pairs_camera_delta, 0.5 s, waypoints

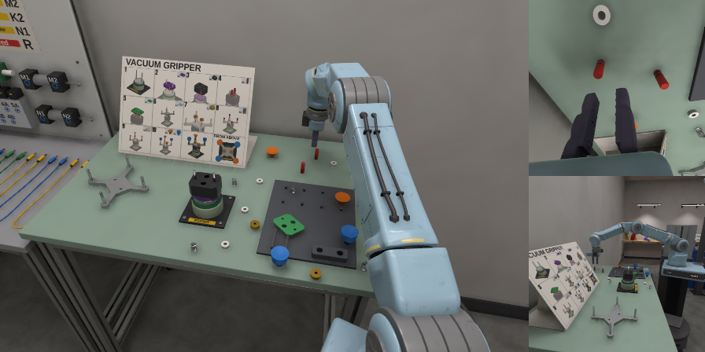R 152 -103 1053, -2 78 62, -19 61 -77, 21. Base. Camera 651, 2 -78 -62

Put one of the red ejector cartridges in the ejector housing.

position x=+13 y=+9 z=+22 rotation rx=+0.0 ry=+0.0 rz=-0.1
